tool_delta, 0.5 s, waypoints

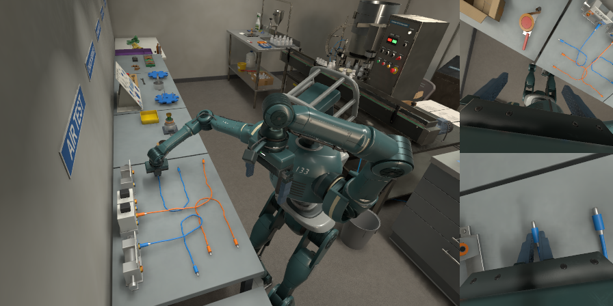R -348 937 1102, -14 90 41, 94 0 33, 11. L 110 451 503, 0 100 0, -59 0 81, 110. Base. Camera 952, 3 58 82, 100 -5 0

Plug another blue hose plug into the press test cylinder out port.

R527495422514501470489 L500501500 B500500500
